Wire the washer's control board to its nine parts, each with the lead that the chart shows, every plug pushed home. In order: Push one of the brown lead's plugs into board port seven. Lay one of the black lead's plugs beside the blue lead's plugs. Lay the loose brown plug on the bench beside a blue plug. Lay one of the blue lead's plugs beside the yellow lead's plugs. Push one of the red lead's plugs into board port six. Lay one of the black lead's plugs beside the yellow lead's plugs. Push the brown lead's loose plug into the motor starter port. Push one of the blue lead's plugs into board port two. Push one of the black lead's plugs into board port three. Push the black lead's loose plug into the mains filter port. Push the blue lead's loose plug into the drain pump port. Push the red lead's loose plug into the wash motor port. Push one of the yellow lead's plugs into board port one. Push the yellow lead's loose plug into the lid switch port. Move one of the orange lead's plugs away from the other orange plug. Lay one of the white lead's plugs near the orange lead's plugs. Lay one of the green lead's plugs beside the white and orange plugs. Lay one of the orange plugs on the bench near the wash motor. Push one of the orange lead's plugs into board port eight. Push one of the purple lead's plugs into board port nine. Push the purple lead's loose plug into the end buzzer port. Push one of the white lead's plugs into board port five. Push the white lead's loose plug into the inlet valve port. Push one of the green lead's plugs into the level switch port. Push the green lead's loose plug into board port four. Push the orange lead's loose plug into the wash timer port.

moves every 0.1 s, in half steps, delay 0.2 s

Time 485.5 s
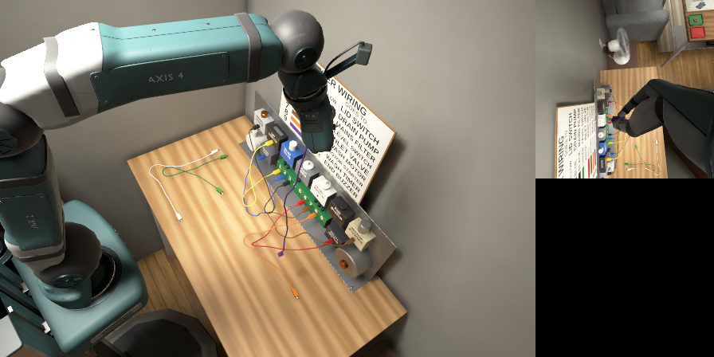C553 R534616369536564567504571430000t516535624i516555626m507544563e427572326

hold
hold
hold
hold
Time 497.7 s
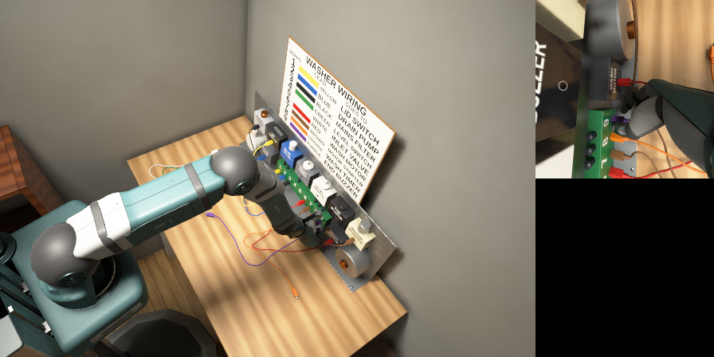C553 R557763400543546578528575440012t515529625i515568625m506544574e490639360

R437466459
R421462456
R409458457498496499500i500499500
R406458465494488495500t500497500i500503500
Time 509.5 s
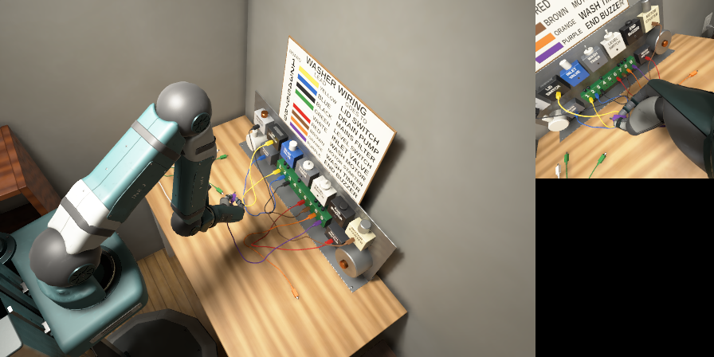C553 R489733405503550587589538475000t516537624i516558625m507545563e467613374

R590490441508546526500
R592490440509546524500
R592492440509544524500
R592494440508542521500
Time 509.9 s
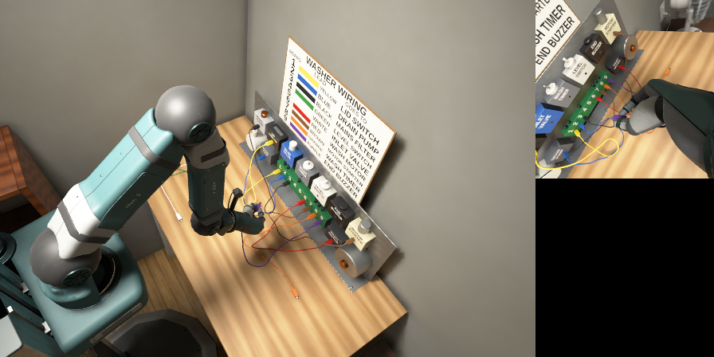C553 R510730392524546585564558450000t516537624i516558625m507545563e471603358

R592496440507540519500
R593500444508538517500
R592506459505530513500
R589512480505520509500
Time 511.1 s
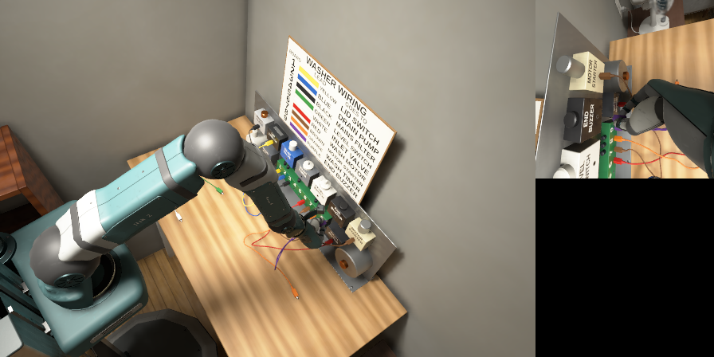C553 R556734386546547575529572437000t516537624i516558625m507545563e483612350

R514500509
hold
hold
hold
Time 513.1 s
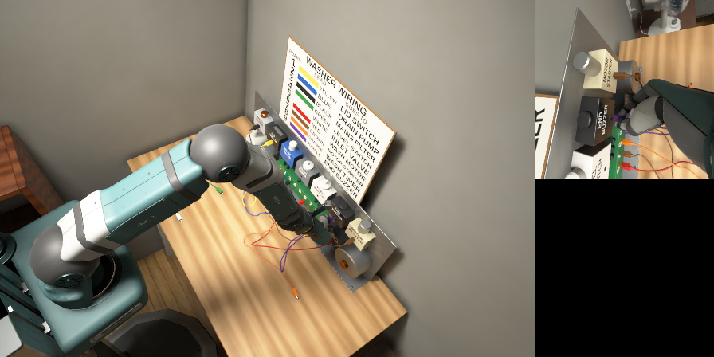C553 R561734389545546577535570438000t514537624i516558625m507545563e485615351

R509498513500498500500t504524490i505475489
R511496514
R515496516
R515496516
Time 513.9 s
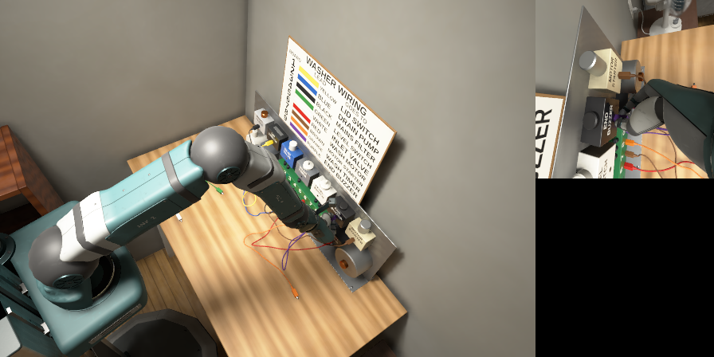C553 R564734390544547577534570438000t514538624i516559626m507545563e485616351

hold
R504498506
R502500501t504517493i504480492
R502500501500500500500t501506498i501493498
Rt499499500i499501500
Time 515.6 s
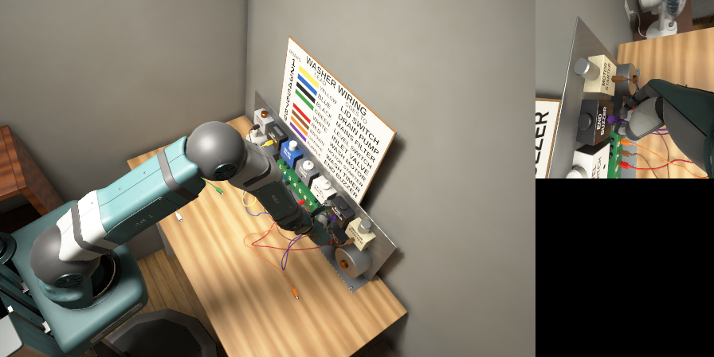C553 R559731386545547576533570437011t515529624i515565625m506544572e483611349

R410460460498498499500
R406464469495490497500t500497501i499503500
R413478501486474491500
R427496534478456485500t500497500i500502500
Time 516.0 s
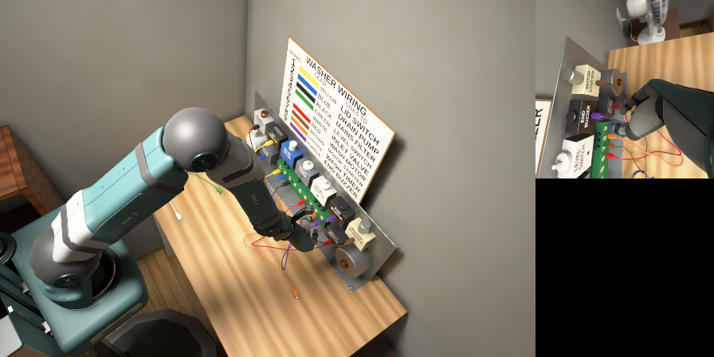C553 R544724377546547575533569436011t515529624i515565625m506544574e475599345

R443508560473446483500
R454514569472442480500
R456518574473442478500
R456518574474442479500
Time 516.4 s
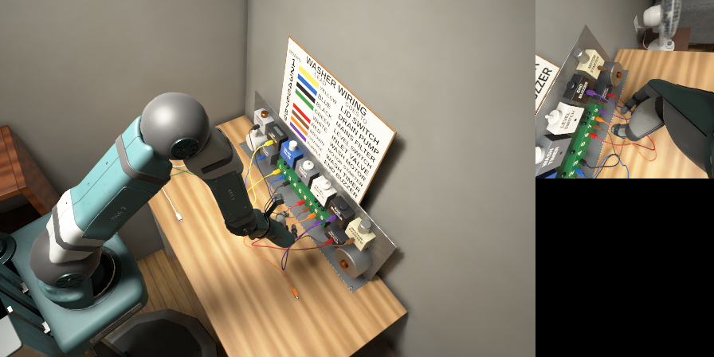C553 R526722383526556579560554441015t515526624i515567626m506544574e470595348

R458518575474444479500
R458516575473444476500
R456516574474442475500
R454514574475444473500
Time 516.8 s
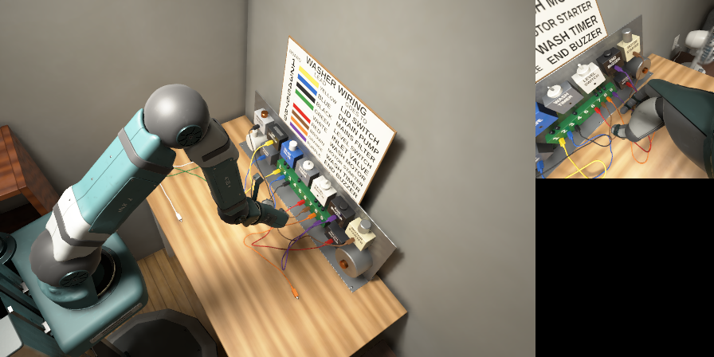C553 R518726396507567574585535460015t515525624i515567626m506544574e469598355

R454516574477444474500
R454516575477444474500
R454514575478444472500
R454512575479444470500
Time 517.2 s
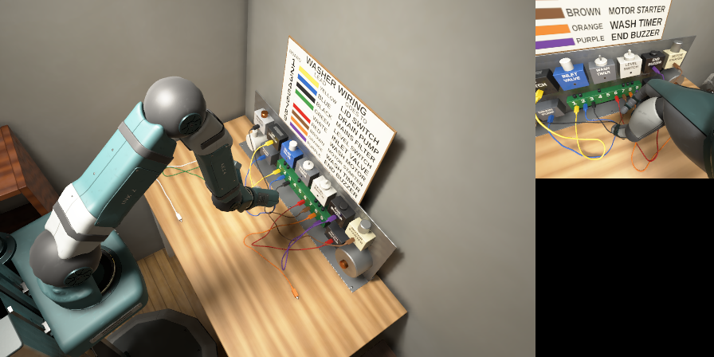C553 R509730410493580560599513495015t515525624i515567626m506544574e466601363

R453512573480446468500
R450514574480446468500
R450512574480446468500
R450512574480446466500
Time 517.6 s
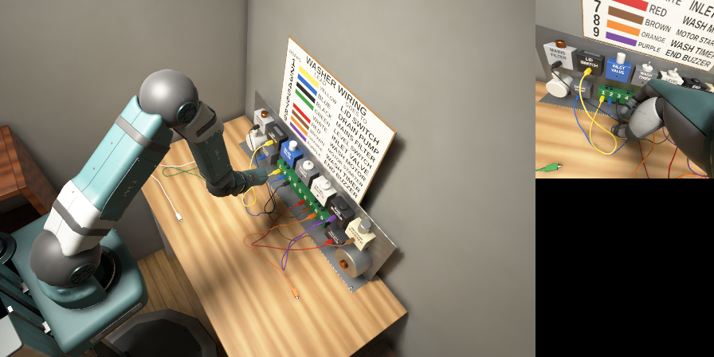C553 R500733425491590542594494534015t515525624i515567626m506544574e462605372

R448512573483448466500
R447510575484448464500
R447510575484448464500
R446510572485448462500
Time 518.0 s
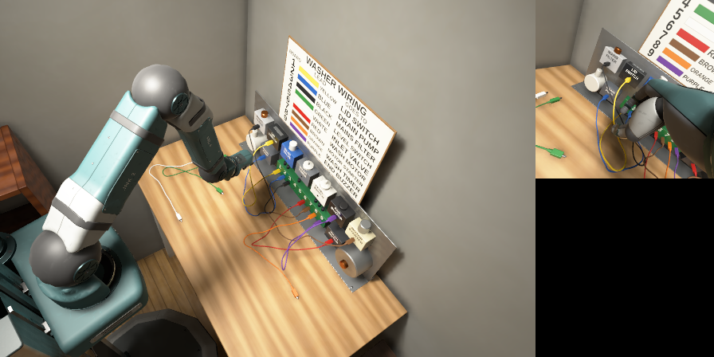C553 R489737441503597525566479572015t515525624i515567626m506544574e454609382

R446510572486448460500
R446510572488448459500
R444510571488450459500
R444510571489450457500
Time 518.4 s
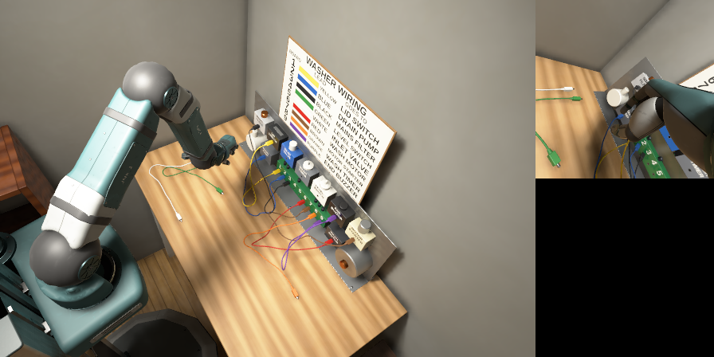C553 R479739456523596518528476593015t515525624i515567626m506544574e447614389

R444510571489450457500
R444510571492452456500
R444514571493452455500
R444520571494454455500
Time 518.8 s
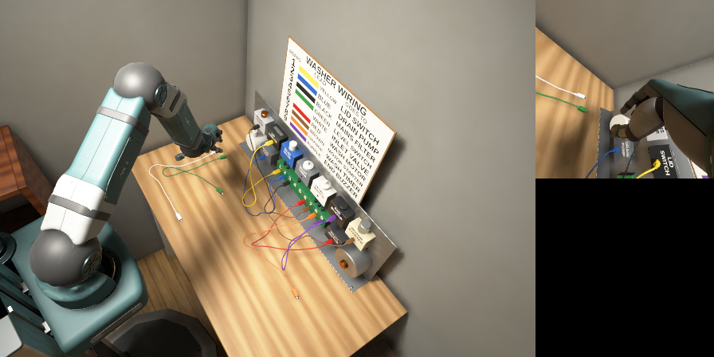C553 R469741471544587523486482597015t515525624i515567626m506544574e440620395

R447532566495458458500
R455546554497464463500
R471550533498478477500
R487544514500490491500
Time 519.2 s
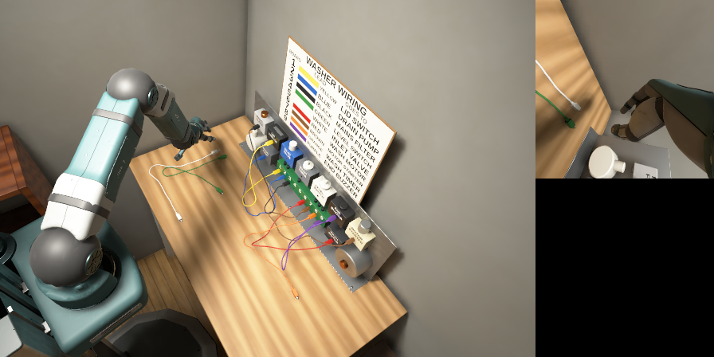C553 R461744484559573534455494589015t515525624i515567626m506544574e435628400

R495526502
hold
hold
R500500500500500500500
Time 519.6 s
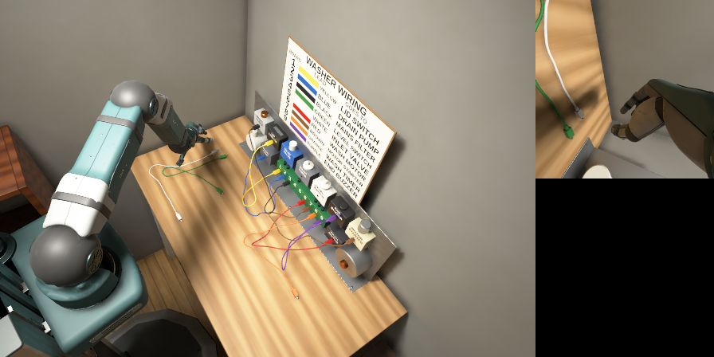C553 R457753489563567540446501584015t515525624i515567626m506544574e433637403

R500500500
hold
hold
hold
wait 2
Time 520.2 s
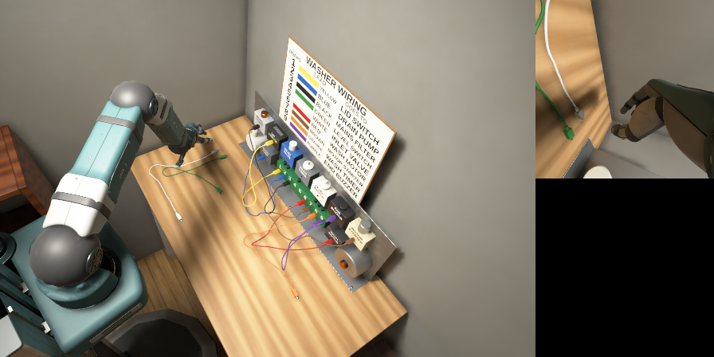C553 R457753489563567540446501584015t515525624i515567626m506544574e433637403

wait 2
R507522503
R514546507500502500500
R520570509502504501500
R520580509502504501500
R515578505
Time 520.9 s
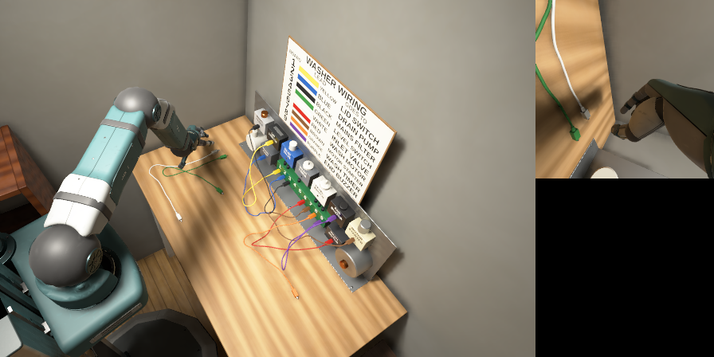C553 R459759490563567539447501585015t515525624i515567626m506544574e434642404

R508566502
R502550501
R500536500
R498518499
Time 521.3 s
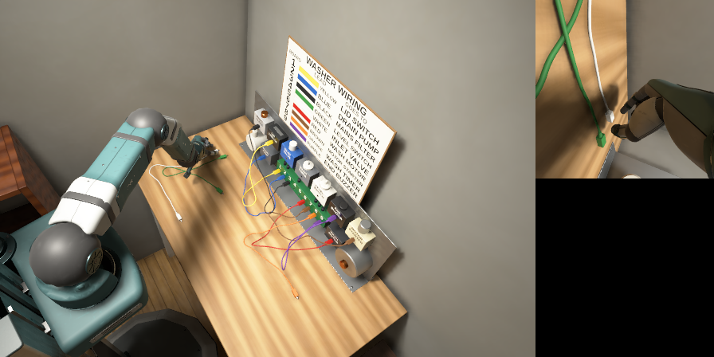C553 R462776491564567538448500586015t515525624i515567626m506544574e435661405

R498506499
hold
Rt501505500i500495500
hold
Rt500505500i500494500
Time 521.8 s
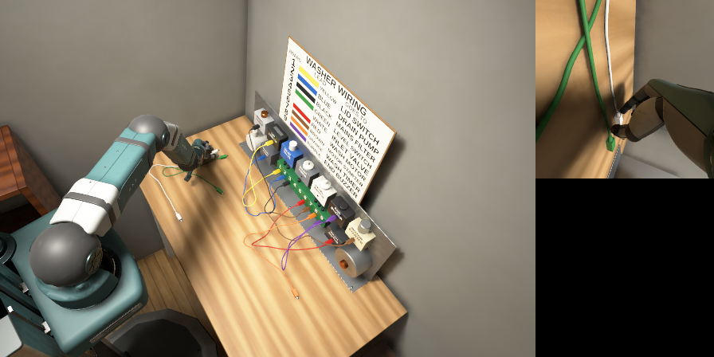C553 R462778491564567539448500585015t515526624i515567626m506544574e435664404

Rt500504500i500494500
Rt500503500i501494500
Rt500504500i501494500
Rt500504500i501494500
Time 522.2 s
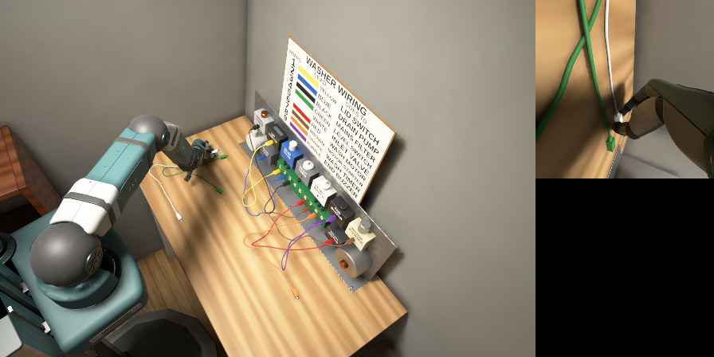C553 R462778491564567539448500585005t515532624i516560626m506544574e435663404

Rt500503499i500495498
Rt501513496i502486494m500500497
Rt502522491i504478489
Rt503525489i505476488m500500497
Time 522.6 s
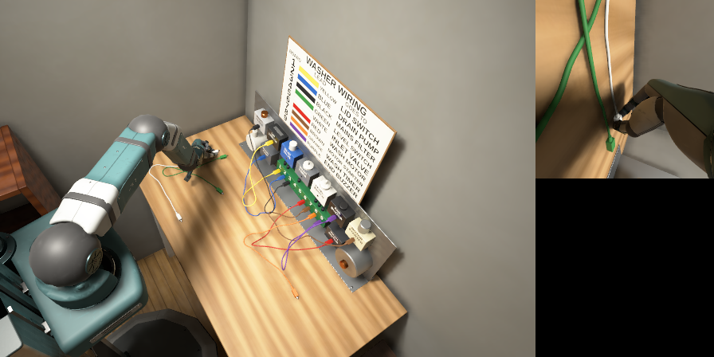C553 R462778491564567539448500585002t515533624i516556626m506544574e435663404

Rt503525490m500500497
Ri504476488m500500497
Rm500500497
Rm500500497
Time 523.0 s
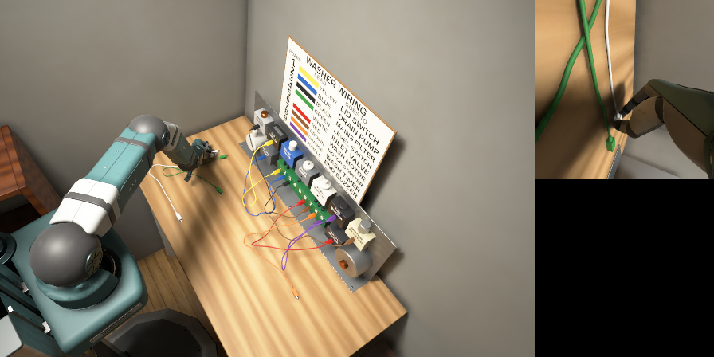C553 R462778491564567539448500585000t515534624i516555625m506544570e435663404

hold
Rm500500497
R500496500
R501478498m500500497
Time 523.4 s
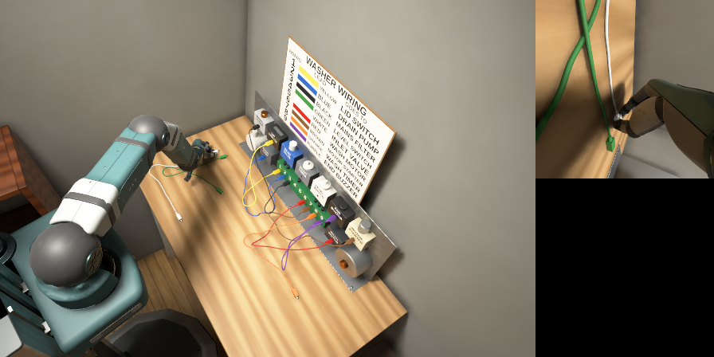C553 R462778491564567539448500585000t515534624i517555625m506544567e435663404

R504456495498500499500
R510430487494498495500
R516412479492496489500
R519400474490494489500
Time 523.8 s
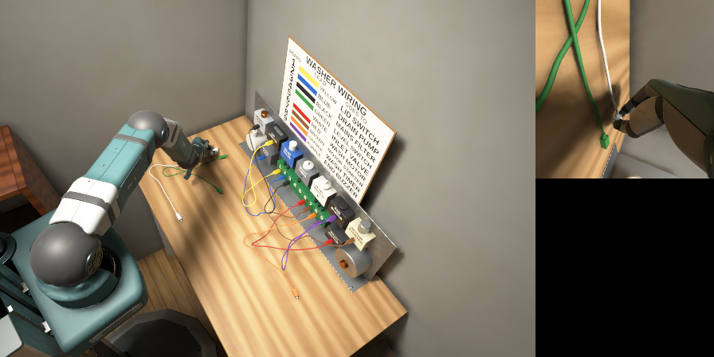C553 R462772490564567538448501585000t515534624i517555625m506544564e436654405

R523396471490494489500
R527396466488494488500
R533402458486496487500t504525490i503476489m500501499
R543412445484496486500
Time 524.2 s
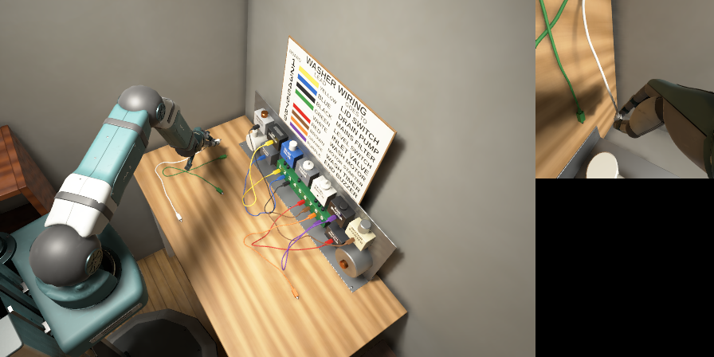C553 R466751484568564537445511583000t515534624i517555625m506544563e437632401

R550424435484496486500
R560442424483498485500
R564460415483498485500
R568476411483498485500
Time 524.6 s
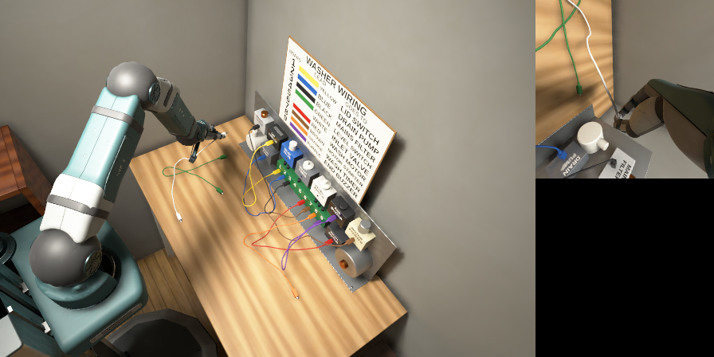C553 R473735475572561533444523580000t515535624i517556626m506545563e439617394

R571484410482500487500
R572490408481502489500
R573496406481502489500
R573504406481502489500t505524490i504475488
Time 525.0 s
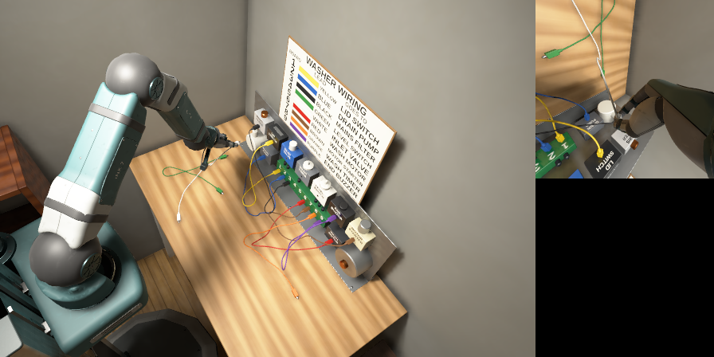C553 R487728454579556526447540575000t515535624i517556626m506545562e446606384

R570514407482504491500
R568530411486506493500
R566542416487506494500
R563558426486506496500
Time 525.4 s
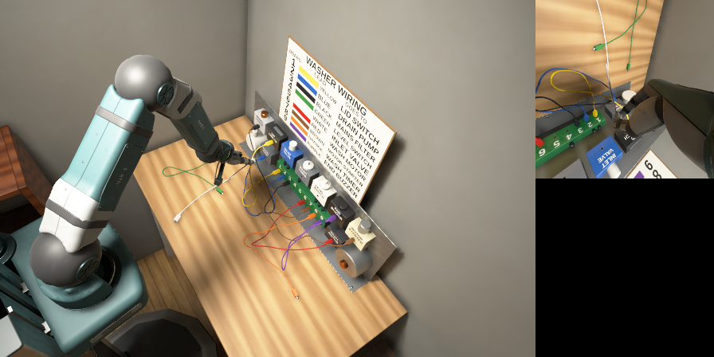C553 R501730435583553518451553570000t516535624i516556626m506545562e454604378

R564566439490508498500
R564566462493508497500
R565560484495506497500
R565554508498506499500
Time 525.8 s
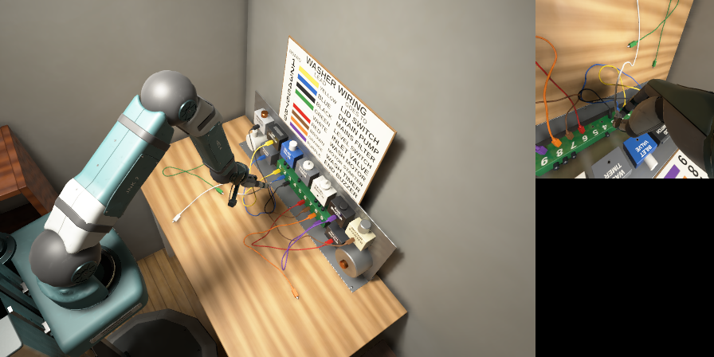C553 R514742421585552509456559568000t517535624i516556626m506545562e465614377

R563548525
R560544533500504500500
R555540534
R540536528500502500500
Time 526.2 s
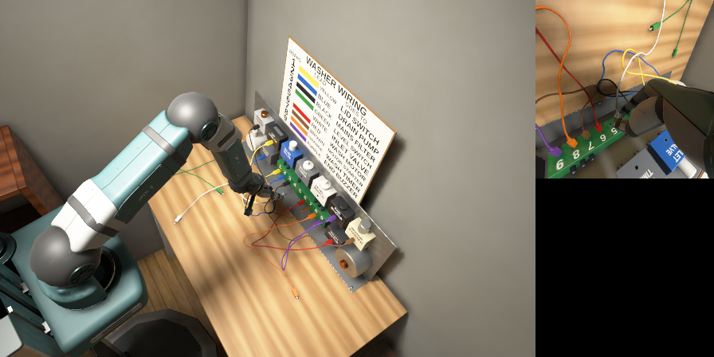C553 R528753424586551505459561568000t517535624i516556626m506545562e472627379

R526532519t501524490
R515528511
R509524509
R505516504
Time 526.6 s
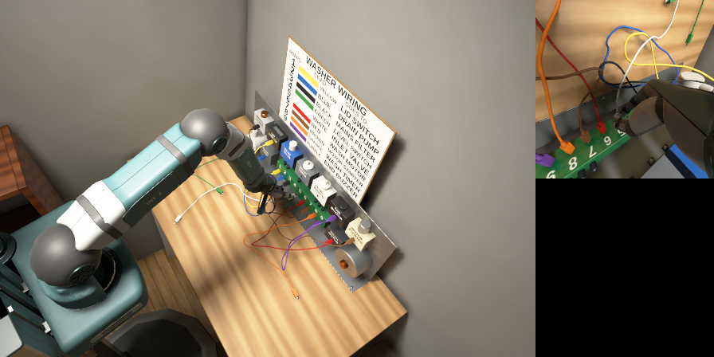C553 R535760428586552504460561568000t517535624i516556626m506545562e474635380

hold
hold
hold
hold
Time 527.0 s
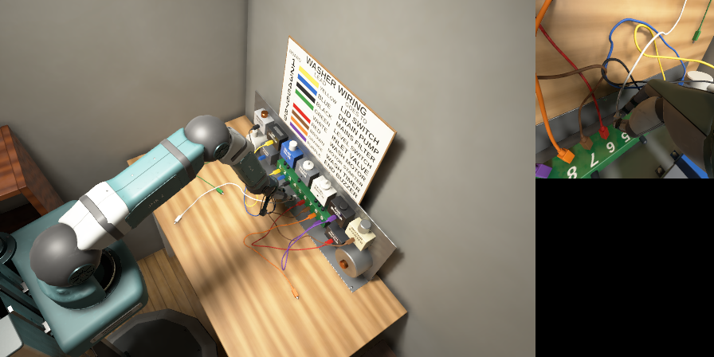C553 R537764429586552504460561568000t517535624i516556626m506545562e475639381

hold
hold
hold
R503498504495496502500
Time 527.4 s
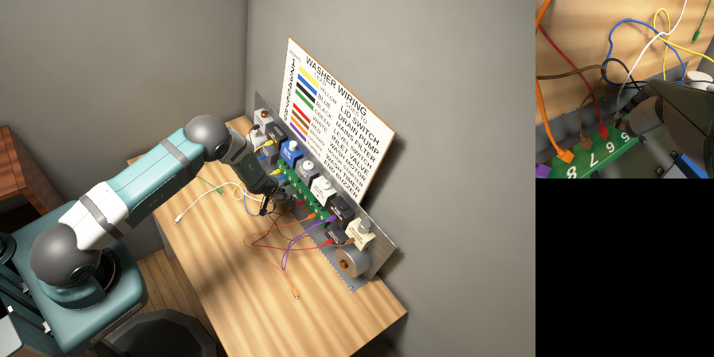C553 R536764429586551504460561568000t517535624i516556626m506545562e475639381

R505498504488492503500
R506500505
R507500503
R507500503
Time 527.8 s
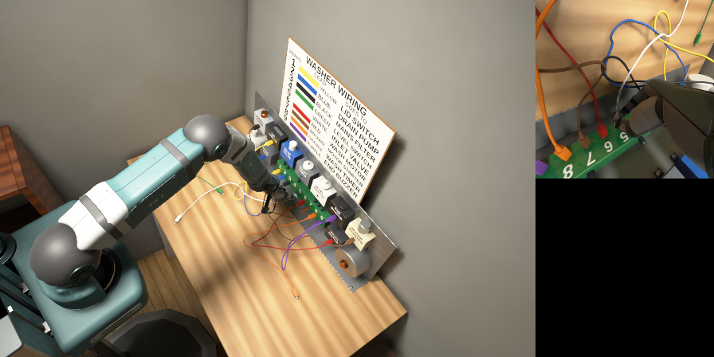C553 R537764430585553504457564564000t517535624i516556626m506545562e475639381

R509500504
R511500505
R513498506
R516498508t500523490i505474487
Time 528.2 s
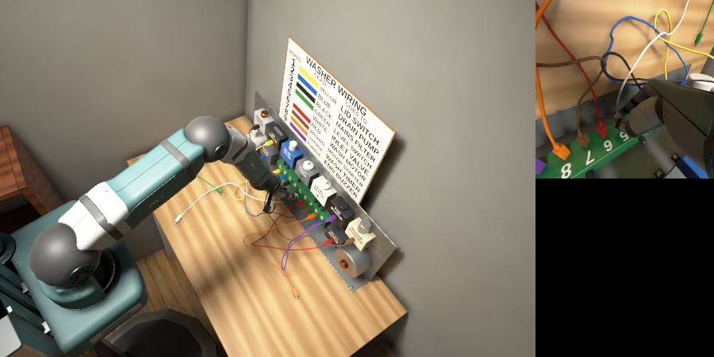C553 R538764431585553504457564563000t517535624i516556626m506545562e475640381

R519500507
R521500508
R522498510
R522498510
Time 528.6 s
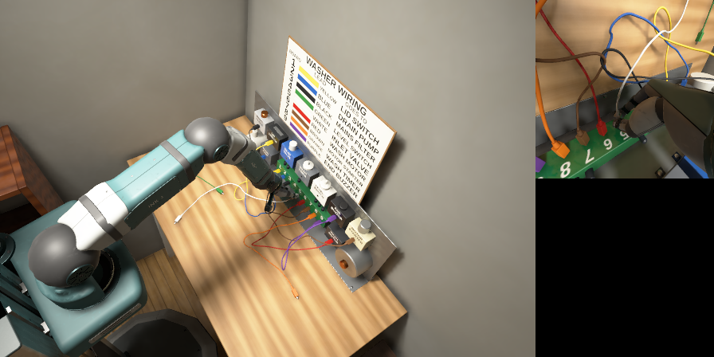C553 R539764431585553504457564563000t517535623i517556626m506545562e475640381

R520498509
R520498509
hold
hold
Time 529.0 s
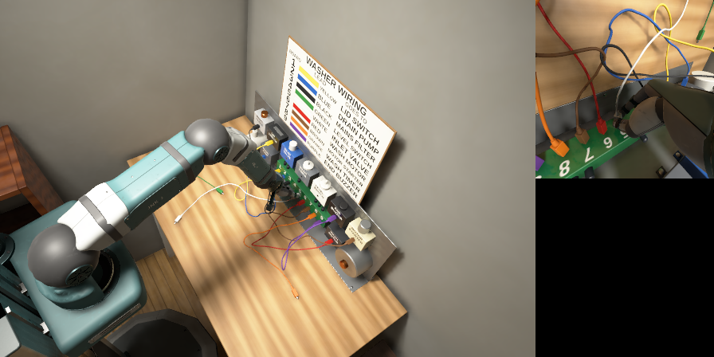C553 R540764431584553503457564563000t517535623i517556626m506545562e476641381

R509498504501500498500
R502500501500500500500t501518494i503480492
R502500501t500506499i501493498
Rt501499500i501501500
Rt501497500i501503500
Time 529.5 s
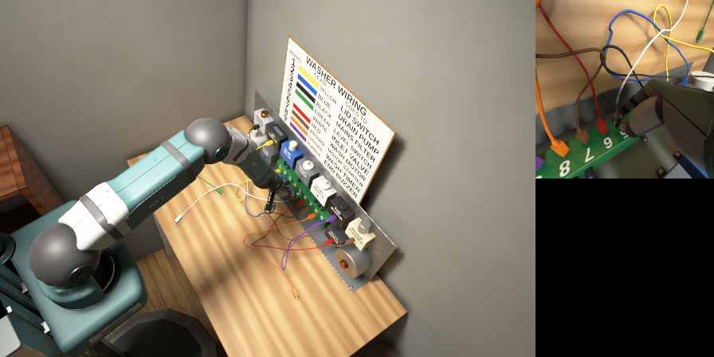C553 R540764431584554503456564563000t517535623i516556626m506545562e476641381

Rt500495499i500504499
Rt499493500i499508499m500499505
Rt498497500i498507499m500499504
Rt498499501i498504500m500499507
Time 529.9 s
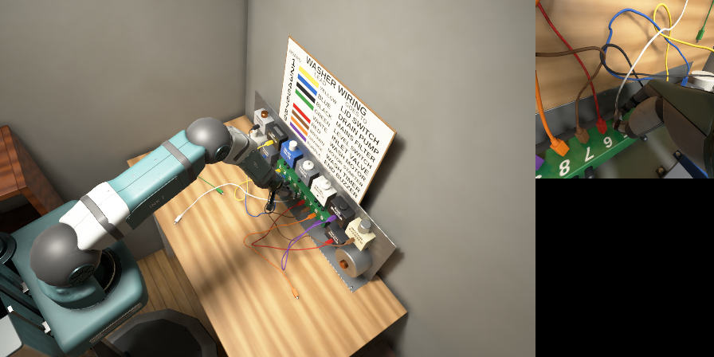C553 R540763431584554503457564563005t517532624i517559626m506545562e476641381

R496498498m500501504
R483490494500498500500i500499501m500501504
R466480488m500500502
R454474481500496500500i500499500m500500502
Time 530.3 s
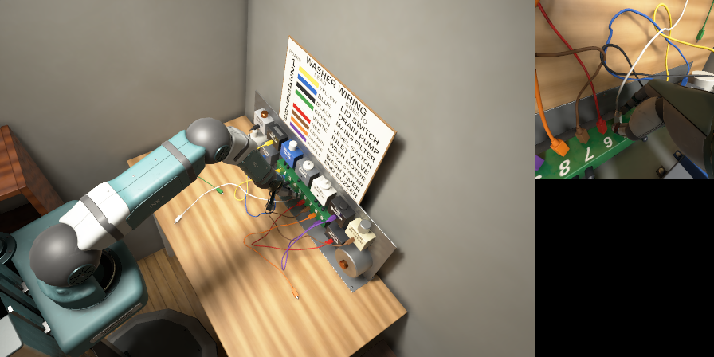C553 R540763431584554503457564563012t515528624i515566625m506544569e475641381

R450468474m500500502
R442456464500498500500m500500502
R432446452500498500500
R422444446502498501500m500499501
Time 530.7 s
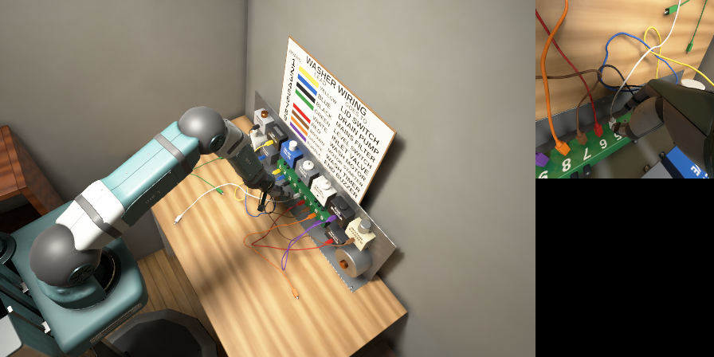C553 R531758428584553506455564562011t515529624i515565626m506544572e473632380

R416448447504500502500m500499501
R407460458510502502500
R398472468514504504500t500497500i500503500
R393486478520506505500
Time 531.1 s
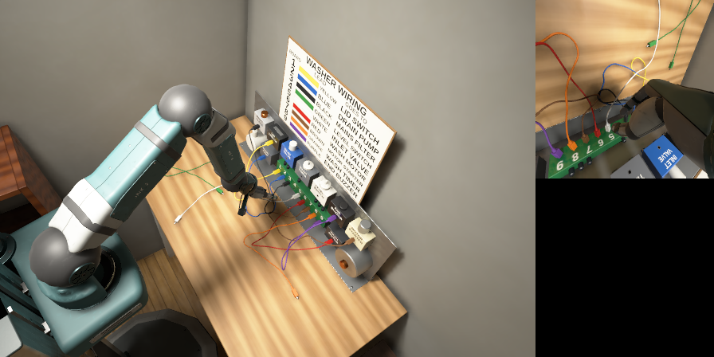C553 R513746417584554508454562563011t515529624i515565626m506543574e464612377

R390494486523506507500
R388498489526506510500
R387498491525504512500
R386500493527502513500
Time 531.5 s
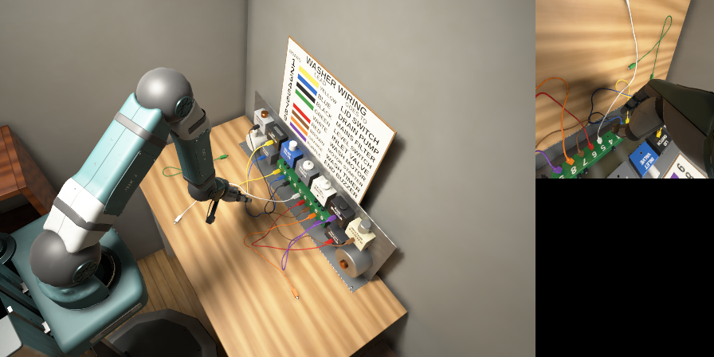C553 R490743412582556513454550574015t515526624i515568626m506543574e455609381

R386500493526498515500
R386500497525496516500
R385500499526494519500
R385504501526492521500
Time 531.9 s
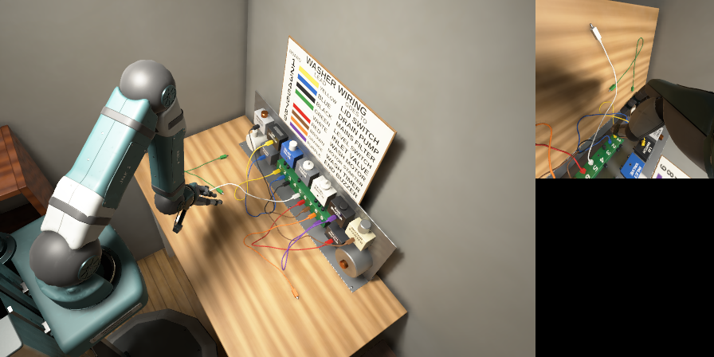C553 R466743411577560523451531582015t515526624i515568626m506543574e445612389

R388510498523490522500
R399522490519490520500
R415536484517490517500
R445544485510492511500
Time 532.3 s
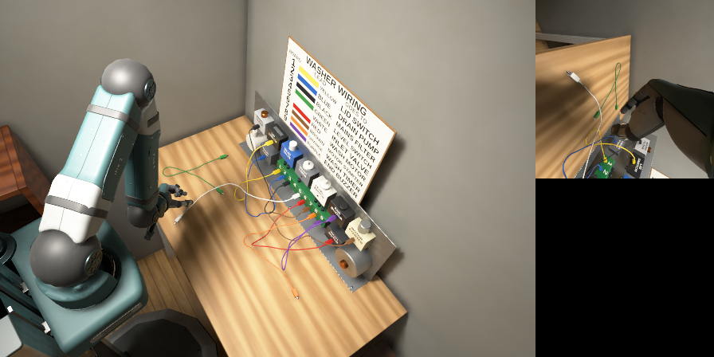C553 R443744411566566538444509582015t515526624i515568626m506543574e432622398

R474542490
R491528496
hold
hold
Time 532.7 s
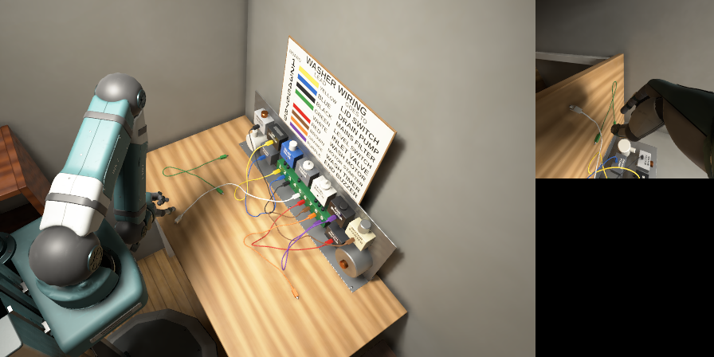C553 R433752409559567544440500580015t515526624i515568626m506543574e427635404

hold
hold
hold
R498500499502500501500
hold
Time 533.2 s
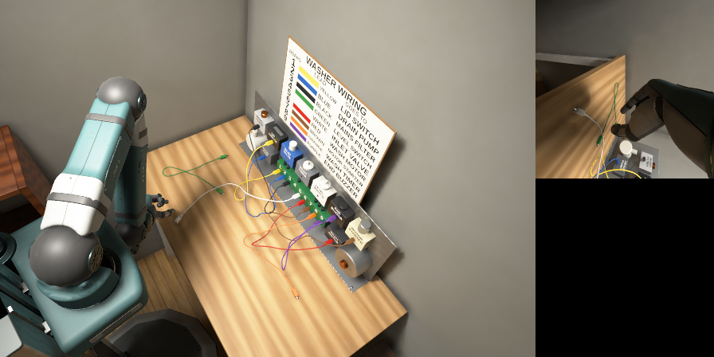C553 R433753409559567544440500580015t515526624i515568626m506543574e427635404

R500500500500500500500
hold
hold
R505522503t500496500i500504500
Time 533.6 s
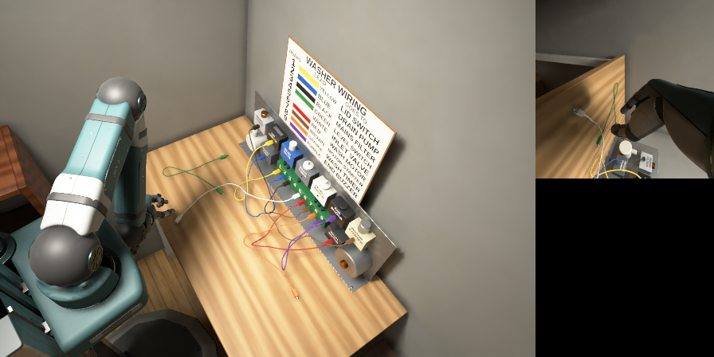C553 R433753409559567545440500580015t515526624i515568626m506543574e427636404

R512546508500502500500
R516568512500504500500
R518580513500504500500
R514578509
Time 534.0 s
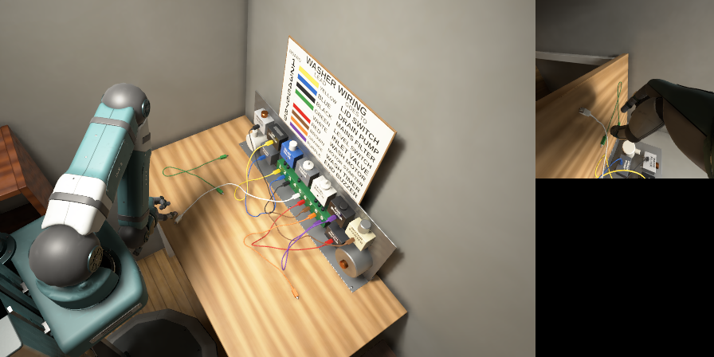C553 R434759410560567544441500581020t515523624i515571626m506543574e428640405

R506566505500502500500
R502548501
R500534500
R498518499
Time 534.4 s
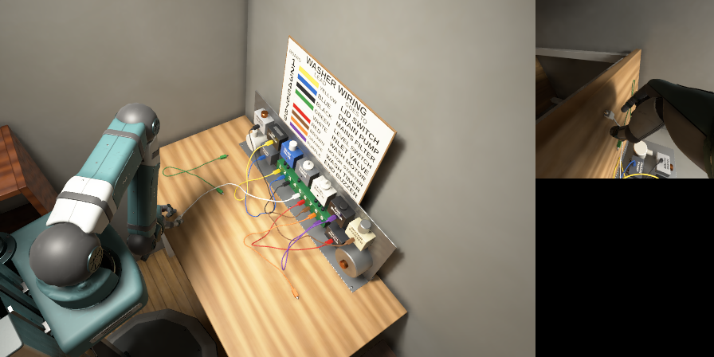C553 R437776412561567543443500582021t515522624i515572626m506543574e430658406

R498506499
hold
Rt500506500i500494500
hold
Rt500506500i500494500
